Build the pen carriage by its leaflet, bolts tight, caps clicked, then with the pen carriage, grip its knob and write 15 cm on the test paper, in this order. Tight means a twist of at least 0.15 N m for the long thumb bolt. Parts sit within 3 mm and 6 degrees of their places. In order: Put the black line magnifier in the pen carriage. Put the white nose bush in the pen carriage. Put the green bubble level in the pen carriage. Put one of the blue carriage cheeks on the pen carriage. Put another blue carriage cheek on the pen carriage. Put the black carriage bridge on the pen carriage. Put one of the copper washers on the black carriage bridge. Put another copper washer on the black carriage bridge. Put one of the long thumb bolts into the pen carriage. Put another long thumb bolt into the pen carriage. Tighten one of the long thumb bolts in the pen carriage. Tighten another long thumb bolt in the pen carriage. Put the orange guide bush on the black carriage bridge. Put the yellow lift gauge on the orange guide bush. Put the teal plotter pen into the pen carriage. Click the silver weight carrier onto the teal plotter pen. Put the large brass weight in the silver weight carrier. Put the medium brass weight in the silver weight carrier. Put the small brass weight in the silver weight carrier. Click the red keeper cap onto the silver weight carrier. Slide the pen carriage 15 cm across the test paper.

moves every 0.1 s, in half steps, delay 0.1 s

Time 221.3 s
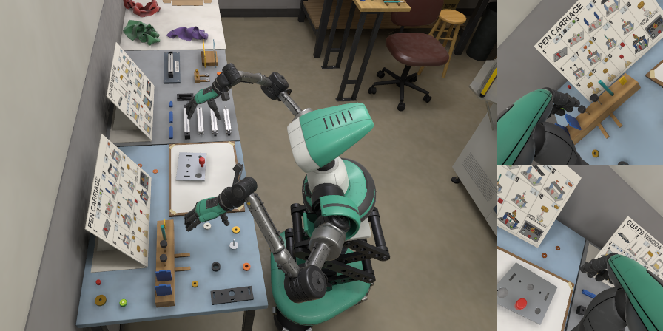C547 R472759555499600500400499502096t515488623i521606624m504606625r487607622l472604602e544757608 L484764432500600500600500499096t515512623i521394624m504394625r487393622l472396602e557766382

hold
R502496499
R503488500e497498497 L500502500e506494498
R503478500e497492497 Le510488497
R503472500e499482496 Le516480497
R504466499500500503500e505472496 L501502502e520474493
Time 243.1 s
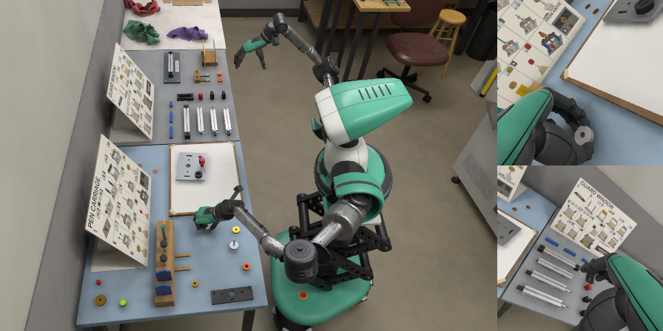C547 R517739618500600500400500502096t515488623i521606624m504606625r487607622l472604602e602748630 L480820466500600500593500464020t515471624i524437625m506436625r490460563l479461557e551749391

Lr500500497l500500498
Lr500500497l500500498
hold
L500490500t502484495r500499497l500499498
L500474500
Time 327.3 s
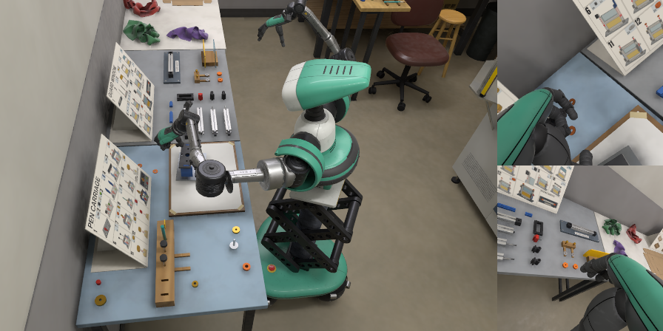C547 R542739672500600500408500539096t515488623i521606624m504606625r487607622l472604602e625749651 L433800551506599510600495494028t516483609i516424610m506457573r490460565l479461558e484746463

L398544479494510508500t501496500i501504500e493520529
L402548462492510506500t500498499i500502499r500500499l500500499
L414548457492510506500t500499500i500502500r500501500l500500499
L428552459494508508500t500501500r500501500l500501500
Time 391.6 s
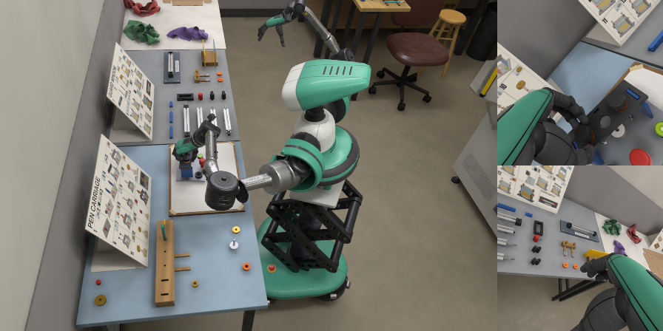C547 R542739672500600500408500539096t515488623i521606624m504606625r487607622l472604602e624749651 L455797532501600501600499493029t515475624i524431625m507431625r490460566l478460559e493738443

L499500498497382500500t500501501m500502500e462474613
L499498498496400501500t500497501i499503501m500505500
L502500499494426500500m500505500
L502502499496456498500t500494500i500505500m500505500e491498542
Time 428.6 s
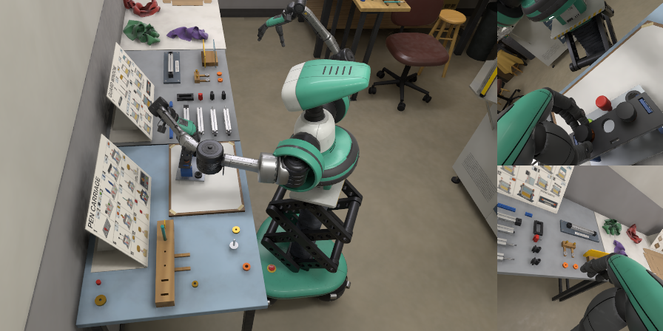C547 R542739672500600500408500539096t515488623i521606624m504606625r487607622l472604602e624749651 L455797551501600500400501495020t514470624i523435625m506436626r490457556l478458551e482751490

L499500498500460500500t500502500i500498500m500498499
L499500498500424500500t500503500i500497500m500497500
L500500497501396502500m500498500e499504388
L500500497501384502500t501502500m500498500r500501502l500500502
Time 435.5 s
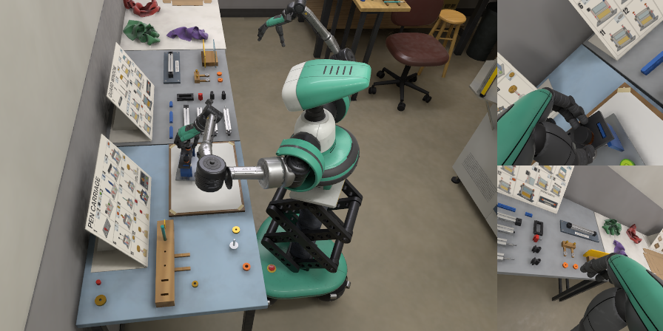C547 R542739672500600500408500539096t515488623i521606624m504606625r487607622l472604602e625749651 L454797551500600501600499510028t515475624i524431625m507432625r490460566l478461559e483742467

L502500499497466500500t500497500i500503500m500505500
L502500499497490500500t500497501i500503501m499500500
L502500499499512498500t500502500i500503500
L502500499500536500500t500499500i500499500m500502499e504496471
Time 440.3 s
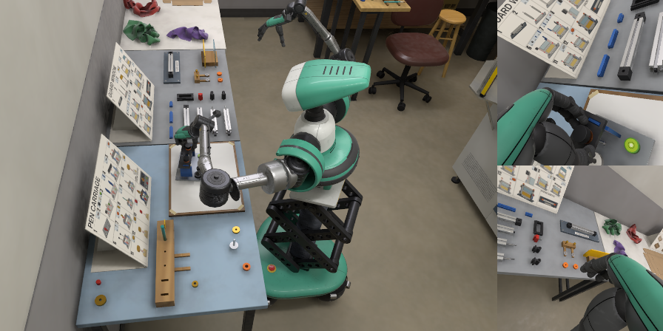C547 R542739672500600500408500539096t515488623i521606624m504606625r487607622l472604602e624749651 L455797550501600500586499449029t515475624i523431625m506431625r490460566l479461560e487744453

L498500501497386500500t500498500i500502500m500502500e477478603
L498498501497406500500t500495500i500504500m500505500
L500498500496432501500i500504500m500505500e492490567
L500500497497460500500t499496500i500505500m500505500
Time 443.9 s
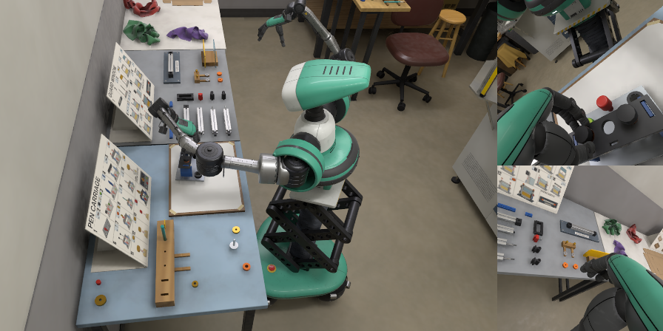C547 R542739672500600500408500539096t515488623i521606624m504606625r487607622l472604602e624749651 L454797551500600500401500484022t517472625i524435625m506435625r490458556l478458551e481752485

L499498496500388500500t499504500i500496500m500496500r500502503l500501501
L500498497502384499500t499503500r500502506l501502505e514498381
L502498499503384500500t499501500r500501505l500502504
L502498499503384500500t499500500r500500503l501501506
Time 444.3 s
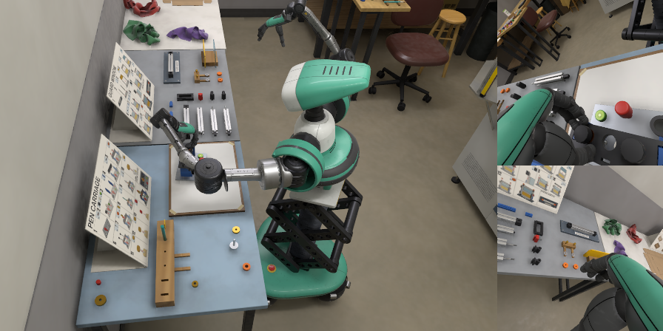C547 R542739672500600500408500539096t515488623i521606624m504606625r487607622l472604602e624749651 L454797550500600499439499421029t516476625i524431625m506431626r490460560l478460554e483752463

L502498499504388499500r500500502e530478412
L500496500504392499500r500500502l501501504
L503496500503396500500r500500502l500500502
L504498502501400502500r500500502l500500501
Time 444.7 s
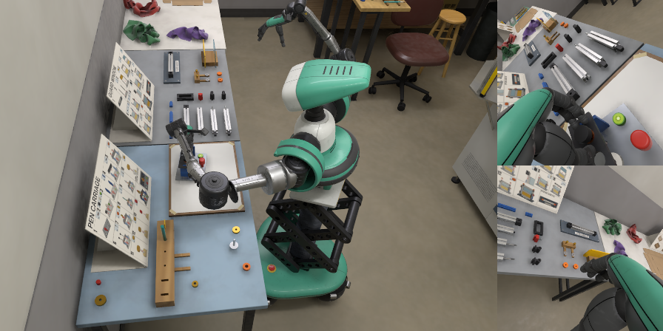C547 R542739672500600500408500539096t515488623i521606624m504606625r487607622l472604602e624749651 L454797550500600499503499400030t515475625i524431625m506431626r490459563l479461558e488748451

L503498500501404502500r500500502
L501498502500402500500r500500502e495492512
L498500501500398500500
L498500501498392501500
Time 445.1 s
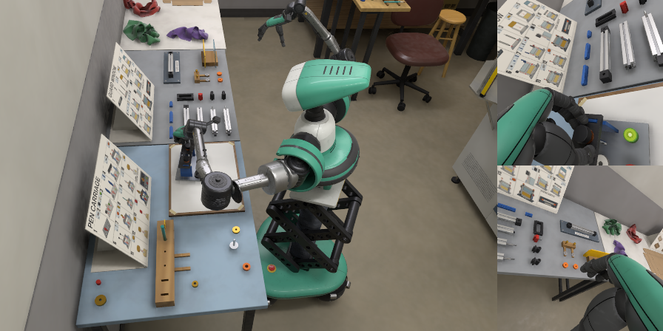C547 R542739672500600500408500539096t515488623i521606624m504606625r487607622l472604602e624749651 L455797550501600500572499431030t515475625i524431625m506431626r490459565l479461559e488745451

L498498501498388501500
L498498501498384501500e474480596
L498500501497388500500t500496500i500503500m500504500e479476602
L497498500496410501500t500494500i500505500m500505500
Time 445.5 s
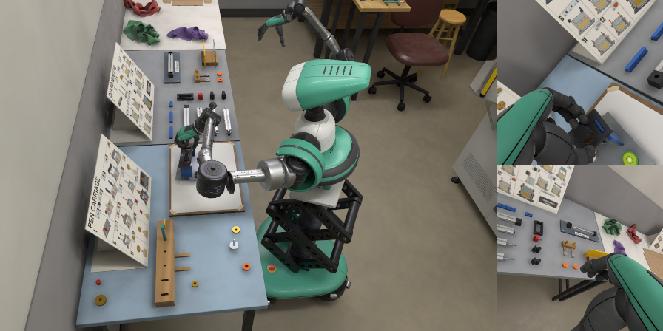C547 R542739672500600500408500539096t515488623i521606624m504606625r487607622l472604602e625749651 L454797550501600501600499501029t515475625i524431625m506431626r490459566l479461559e483741467

L500498500496438501500i500505500m500506500
L500500497497466500500t499495500i500505500m500505500
L500500497498490501500t500496499i499501500m500502499
L500500500498512501500t501491497i499503499m500504498r500500498l500500498e502490490
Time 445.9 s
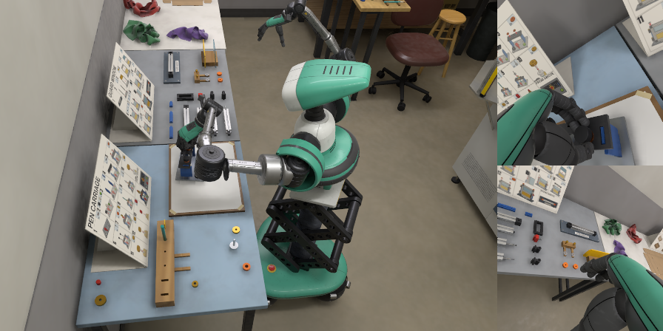C547 R542739672500600500408500539096t515488623i521606624m504606625r487607622l472604602e625749651 L454797551500600500592500538020t515471625i524436626m506436626r490459566l479461559e482741475

L500500500500534500500t502485495i499505498m500506497r500500497
L500498500500568500500i499506498m500506497l501500497
L502498499500596500500i499506498m500506497r500500497
L502498499500612500500t501487496r500500497l501499498e522510403
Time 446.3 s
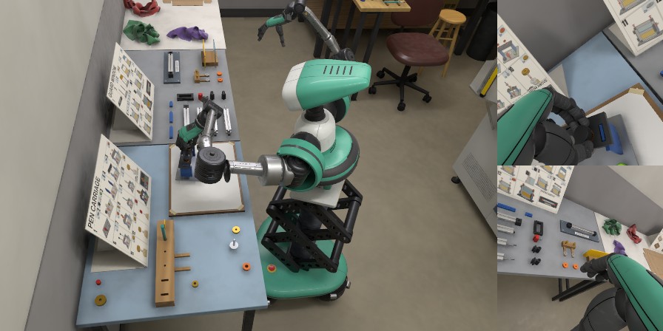C547 R542739672500600500408500539096t515488623i521606624m504606625r487607622l472604602e625749651 L454797551500600500599500516018t516469624i524436625m506437625r490460563l479461557e483741469

L502498499503614500500l500500498
L500496500503612500500t500487496r500500497l500500498
L500496500503608500500
L500496500503602500500i499507498r500499497l500499498e514510467
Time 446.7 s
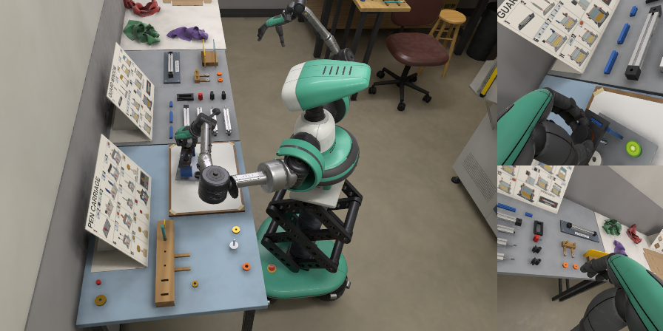C547 R542739672500600500408500539096t515488623i521606624m504606625r487607622l472604602e624749651 L454798550500600499581499442018t516469624i523436625m506437625r490460560l479460555e488744452

L500496500503596500500
L498496501501594502500
L498498501501596502500r499499498l500499498
L500498500501600502500
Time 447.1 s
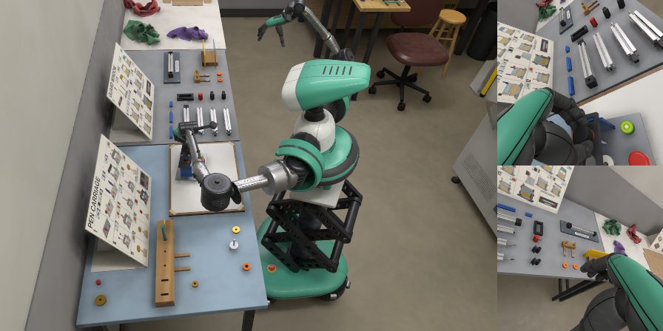C547 R542739672500600500408500539096t515488623i521606624m504606625r487607622l472604602e624749651 L454798550500600499518499402018t516469624i524436625m506437625r490459557l479459552e488748450

L500498500500606500500
L500498500500612500500e470518586
L501498502500616500500
L501498502498616501500
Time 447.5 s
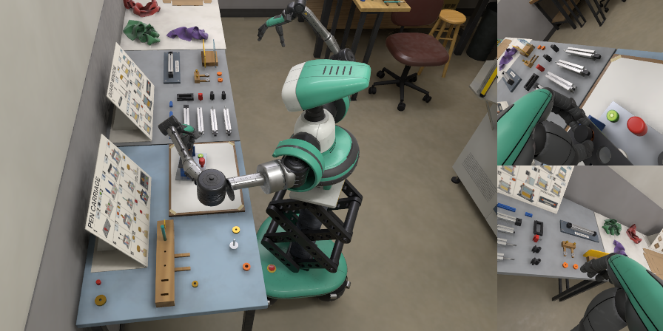C547 R542739672500600500408500539096t515488623i521606624m504606625r487607622l472604602e624749651 L454797550500600501447500415017t516469624i524436625m506437625r490458556l478459551e483753465

L501498502498614501500e486498622
L502498499497606500500
L502498499497588500500t499488496r500499500
L502498499496564501500
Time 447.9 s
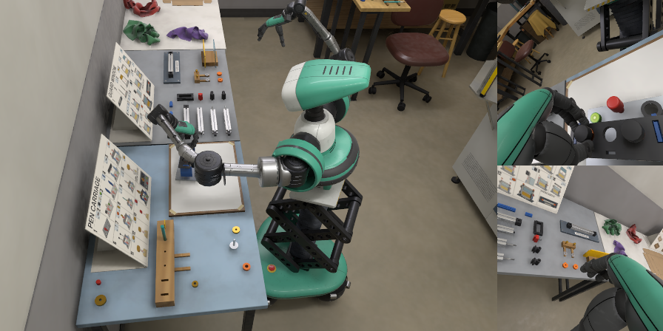C547 R542739672500600500408500539096t515488623i521606624m504606625r487607622l472604602e624749651 L454797551500600502406501466017t516469624i524436625m506437625r490458556l478459551e481753482

L502498499496534501500
hold
Lt498489497i499505499m500505499
L503498497498500501500t498492498i500504499m500503499
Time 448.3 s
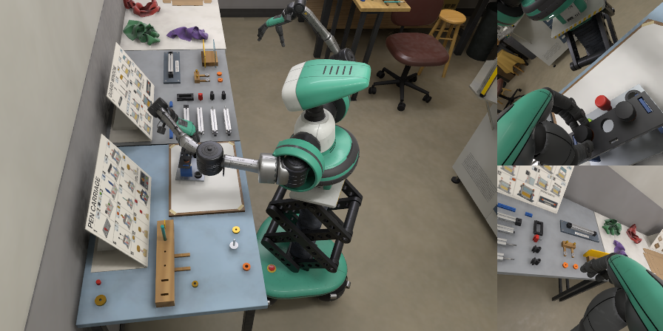C547 R542739672500600500408500539096t515488623i521606624m504606625r487607622l472604602e624749651 L454797551501600501400501495018t516469624i524436625m506437625r490457556l478459551e482752491

hold
L502498499
Li499503499
Lt500497499i500501499m500501499
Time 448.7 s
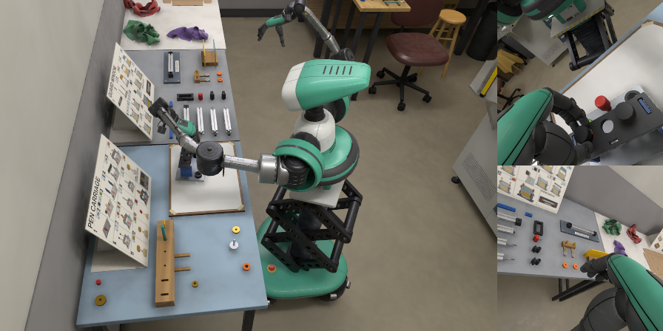C547 R542739672500600500408500539096t515488623i521606624m504606625r487607622l472604602e625749651 L454797551500600500400500494018t514470624i524437625m506437625r490457556l478459551e482752491

L502498499500498500500t500501500i500499500m500499500
L502498499500492500500t500501500i500499500
L500500500500482500500t500502500i500498500m500498500
L500500500500450500500t500502500i500497500m500498500e496498449
L499500498500414500500t500503500i500496500m500497500
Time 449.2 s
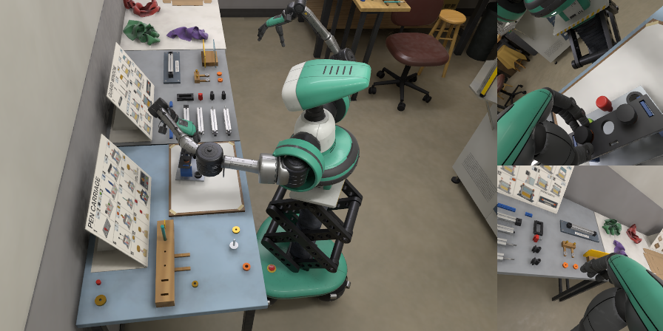C547 R542739672500600500408500539096t515488623i521606624m504606625r487607622l472604602e624749651 L454797551500600500401500486022t514472624i524435625m506435625r490457556l478459551e481753486

L499498496500390500500i500498500m500497500
L500498497503384500500i500499500r500502503l501502503e512500377
L502498499503384500500t501501500i500499500r500502506l501502505
L502498499503384500500r500501504l500501504
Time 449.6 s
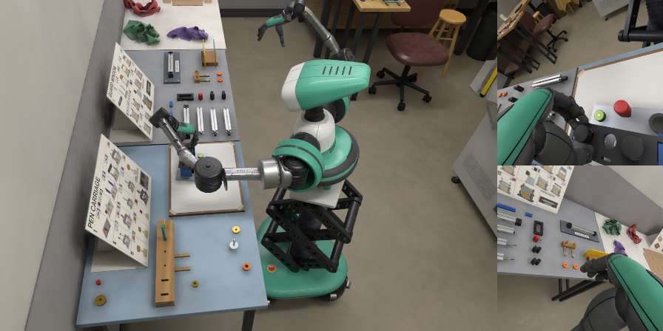C547 R542739672500600500408500539096t515488623i521606624m504606625r487607622l472604602e624749651 L454798550500600499436499423028t514475624i524432625m506432625r490459558l479460552e483752464

L503498500503386500500r500500502l500500502e530478409
L503498500503390500500r500500502l500500502
L503496500503396500500
L503498500503402500500r500500502
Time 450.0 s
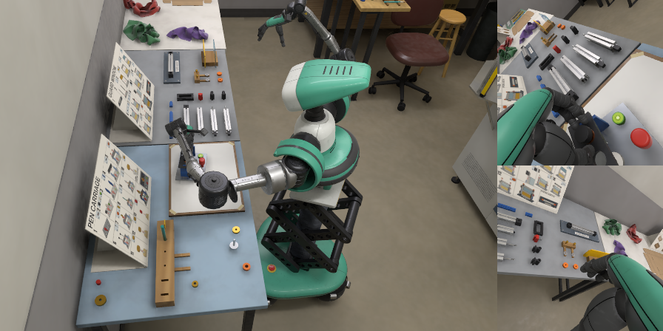C547 R542739672500600500408500539096t515488623i521606624m504606625r487607622l472604602e625749651 L454798550500600499509499400029t515475624i524431625m506431625r490459562l478461556e489748449

L503498500503404500500r500500502l500500502
L503500500500402500500r500500502
L501500502500400500500r500500502
L500498503500394500500r500500502l501500501
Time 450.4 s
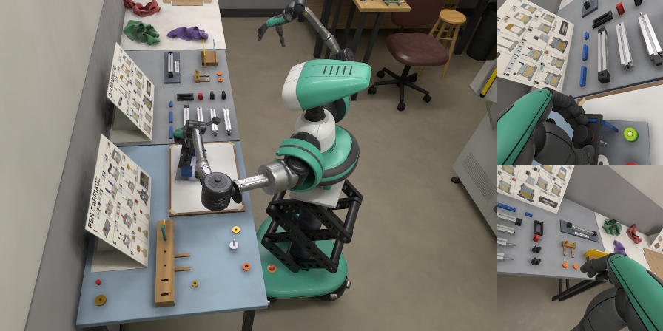C547 R542739672500600500408500539096t515488623i521606624m504606625r487607622l472604602e625749651 L455798550501600500570499428029t515475624i524431625m506431625r490459564l478461558e489744450

L498500501498388501500
L498500501497384500500
L500500500497386500500t500498500m500502500e476486602
L500500500497406500500t500496500i500503500m500504500e485480591
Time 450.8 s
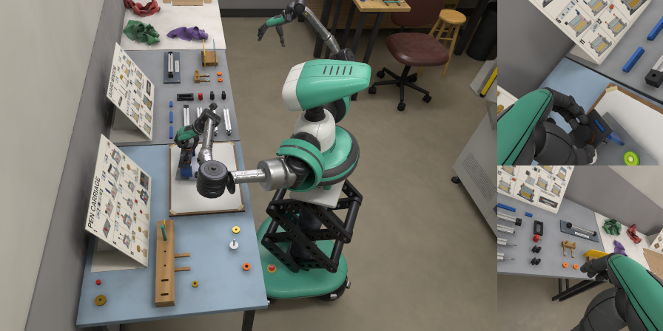C547 R542739672500600500408500539096t515488623i521606624m504606625r487607622l472604602e624749651 L454797550501600501599499487029t515475624i524431625m506431625r490459566l479461559e485743461

L500498500496432501500t500496500m500504500
L499500498496460501500t500496500i500503500m500504500
Lt500496500i500503500m500504500
L500500497500508500500t500501500i500503500m501500500
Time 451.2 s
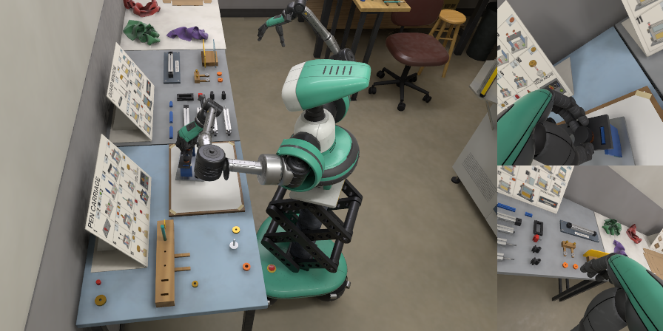C547 R542739672500600500408500539096t515488623i521606624m504606625r487607622l472604602e624749651 L454797551500600500593500537022t515472624i524434625m506435625r490459566l479461559e482741475

L502500499500530500500i500503501
L502500499500562500500t500497499i499499500m500502499
L500500500500592500500t501490498i499502499m500505499r500500498l500500499e514504417
L502498499500610500500t501487497i499504498m499507498r500500497l500500497
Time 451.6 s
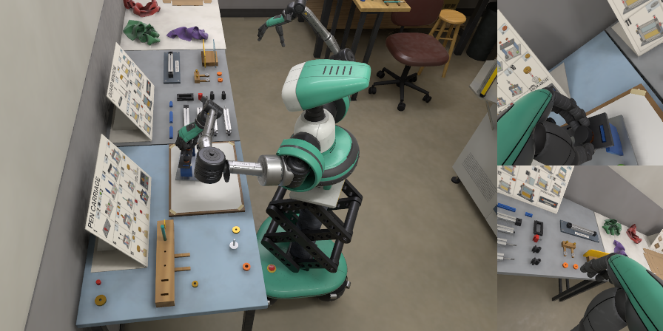C547 R542739672500600500408500539096t515488623i521606624m504606625r487607622l472604602e624749651 L454798551500600500598500519021t515472624i524436626m507436625r490459566l479461559e483741470

L502496499501614502500t501487496i499506498e526514407
L503498500503614500500t500486496m500507497r500500497l501500497
L500498500503610500500i499507498r500500497
L500496500503604500500m500508497l501499498e516514460
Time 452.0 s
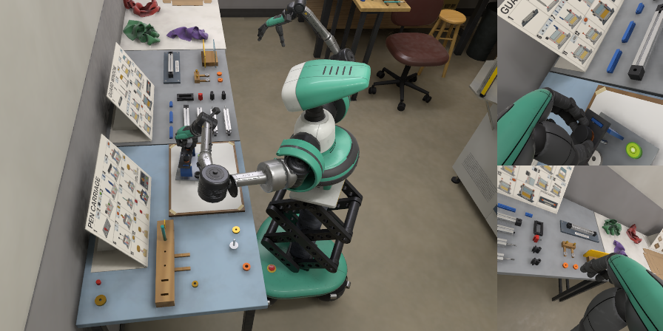C547 R542739672500600500408500539096t515488623i521606624m504606625r487607622l472604602e624749651 L454798550500600499578499438018t516469624i523436625m506437625r490459562l479461556e488745450

L500496500503598500500t499487496r500500497l500500498
L500496500503596500500
L498496501503596500500r500499497l500500498
L498498501501600502500
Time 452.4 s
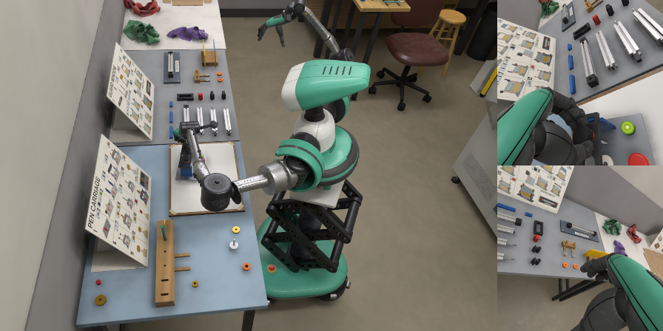C547 R542739672500600500408500539096t515488623i521606624m504606625r487607622l472604602e624749651 L454798550500600499529499404017t516469624i524436625m506437625r490460559l479460554e489747448

L498498501500606500500e475522560
L500498500500610500500r500499498l500499499
L500498500500612500500
L500498500500614500500e478506610
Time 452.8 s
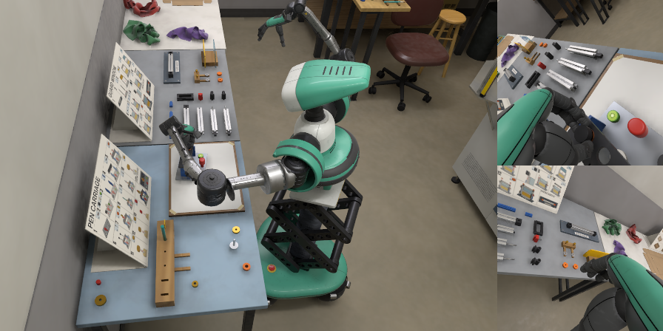C547 R542739672500600500408500539096t515488623i521606624m504606625r487607622l472604602e624749651 L454798551500600500450500413017t516469624i524436625m506437625r490458557l479459552e483753464

L500498500498614501500
L500498500498610501500t498487496r499499499l500499499
L502498499498592501500
L502498499497568500500e504488573
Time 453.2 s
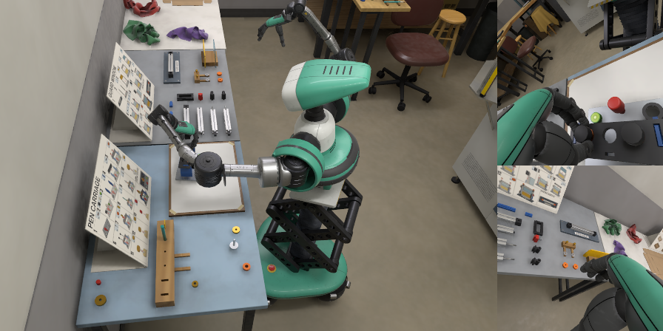C547 R542739672500600500408500539096t515488623i521606624m504606625r487607622l472604602e625749651 L454798551500600501407501463017t516469624i524436625m506437625r490458556l478459551e481753481

L500498497496538501500
hold
Lt499488497i500504499m500507497
L502498499498500501500t499491498i500503500m500506498
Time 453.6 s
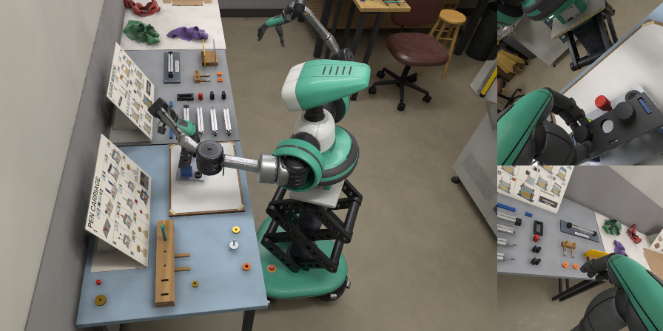C547 R542739672500600500408500539096t515488623i521606624m504606625r487607622l472604602e624749651 L454798551501600500400501494017t514469624i523437625m506437625r490457555l478458551e482752490

hold
Lt500495499i499501500m500503499
L499498498500498500500t500499500i500500499m500500499
L499500498500494500500t500501500i500499500m500499500
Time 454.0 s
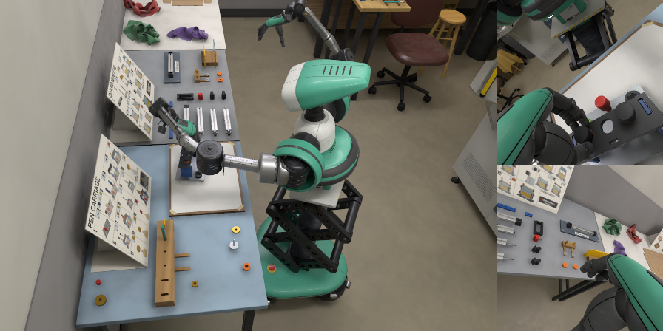C547 R542739672500600500408500539096t515488623i521606624m504606625r487607622l472604602e624749651 L455797551500600500400500494019t514470624i524436625m506437625r490457555l478458551e482752490

L499500498500486500500t500501500i500498500m500498500
L502500499500458500500t500502500i500498500m500498500
L502500499500420500500t500503500i500497500m500497500
L500500497501394502500e501504384
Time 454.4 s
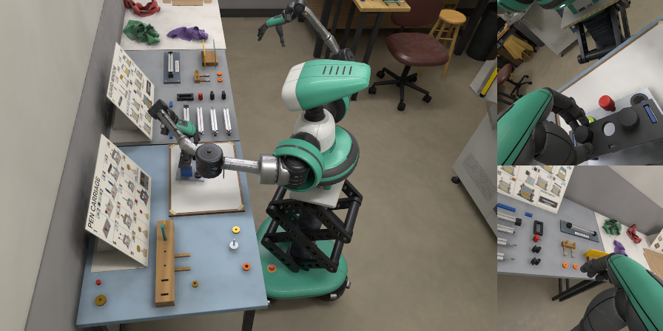C547 R542739672500600500408500539096t515488623i521606624m504606625r487607622l472604602e624749651 L454798551500600499403500475023t514472625i524434625m506434625r490457555l478458551e481752487

L500498497503384500500t501502500i500499500m500497500r500502502l500501502
L500496497503384500500t501502500i500499500r500501503l500501503
L502496499502384499500r500502507l501502506e528486390
L501496502503386500500l501501503
